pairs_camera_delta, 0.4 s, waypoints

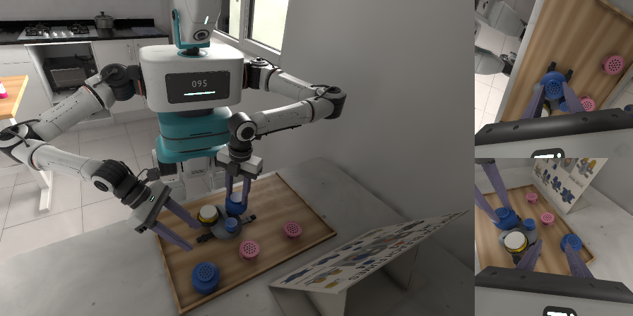R -124 211 663, 67 65 35, -17 59 -79, 60. L -2 125 791, -5 80 60, 88 32 -34, 44. Base. Camera 673, 5 -80 -60

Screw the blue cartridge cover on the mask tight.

R: position x=+0 y=+0 z=+0 | L: position x=+0 y=+0 z=+0 rotation rx=+0.0 ry=+0.4 rz=+0.3 grip=+16 | base forward=+0 left=+0 turn_left=+0.0
